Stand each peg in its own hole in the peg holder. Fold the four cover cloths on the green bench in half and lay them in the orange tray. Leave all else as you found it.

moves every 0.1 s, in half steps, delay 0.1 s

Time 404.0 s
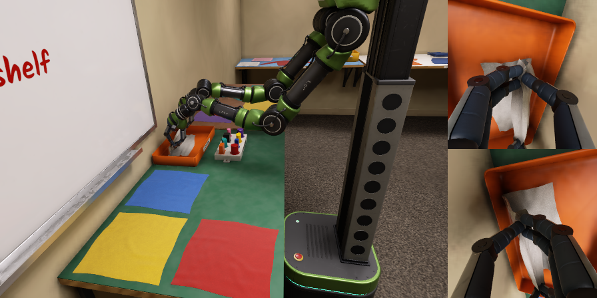C527 R442636584474596506594526477000t500494646i512506647m488505647e559593579 L436638536474596504405473515000t500508643i512492645m488492645e547598495

R517528511496492482500 L526522509498498482500
R514522509497494486500 L522518507499500486500
R510516506498496490500 L515512505498500490500
R507508505499496494500 L509506502499500494500
hold
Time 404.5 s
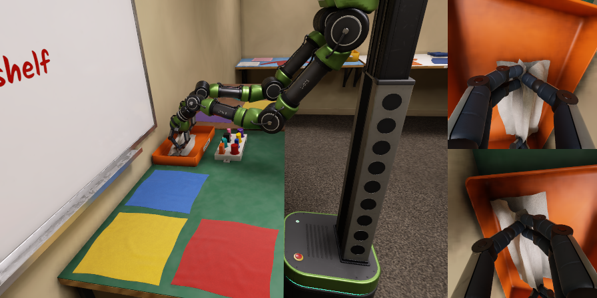C527 R444642586485599503597515482000t500494646i512506647m488505647e557592581 L441643537485599502402484514000t500508643i512492645m488492645e545597497

hold
R502498500
L502498500
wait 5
R506500501500500498500 L504502501500500498500
R509504502499500496500 L509504502499500496500
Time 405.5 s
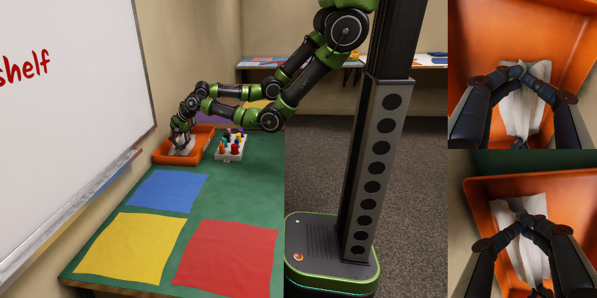C527 R445642587486599502598514483000t500494646i512506647m488505647e556591582 L441643538486599502402486514000t500508643i512492645m488492645e545597497

R515508505498500492500 L515506505500500492500
R518512508498500490500 L520508508500500490500
R523514509497500488500 L524510509500500490500
R523514509499500488500 L524512509497500488500
R519514510500500490500 L522514507497500488500
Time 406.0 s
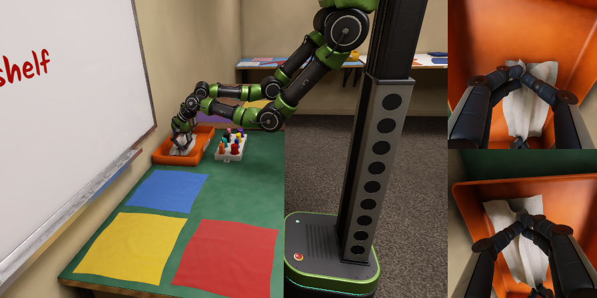C527 R447644588491600501598509483000t500494646i512506647m488505647e556591582 L444645539491600502401491514000t500508643i512493645m488492645e545596498

R514514509500500490500 L516514507498500490500
R506516507498502492500 L510514506500500492500
R501514506498502492500 L503514505501500494500
R497512503 L498512502501500494500
R497508503499500496500 L496508501499500496500
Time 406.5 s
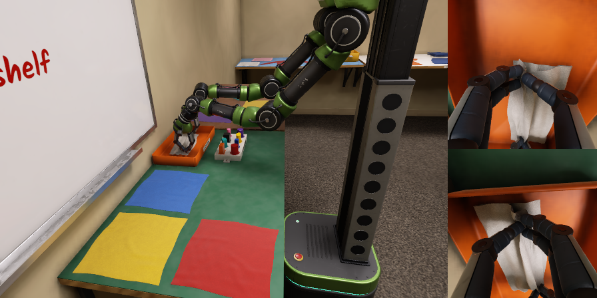C527 R450648589498600500598502482000t500494646i512506647m488505647e555590583 L447648540498600500401498514000t500508643i512493645m488492645e544595499

L498504500
hold
hold
hold
hold
R502500500 L502500500
